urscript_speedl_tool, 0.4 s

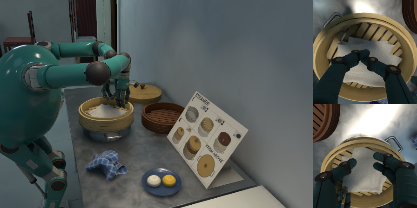R -138 574 1230, 1 100 0, -32 0 -95, 33, tips 0 -26 145, 12 25 146, -12 25 146. L -218 591 1332, 0 100 0, 93 0 -36, 0, tips 0 0 141, 12 1 144, -12 -20 146. Base. Camera 764, 2 42 91, 100 -6 0

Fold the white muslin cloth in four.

speedl(in_tool([-0.023, -0.025, 0.000, 0.00, -0.02, 0.03]), a=5) # right
rq_move(187) # right
set_thumb([0.000, 0.000, 0.000]) # right
set_index([0.000, 0.000, 0.000]) # right
set_middle([0.000, 0.000, 0.000]) # right
speedl(in_tool([0.000, 0.000, 0.000, 0.00, 0.00, 0.00]), a=5) # left
rq_move(248) # left
set_thumb([0.000, 0.012, 0.003]) # left
set_index([0.000, -0.010, 0.005]) # left
set_middle([0.000, 0.009, 0.001]) # left
set_base([0.000, 0.000, 0.000])
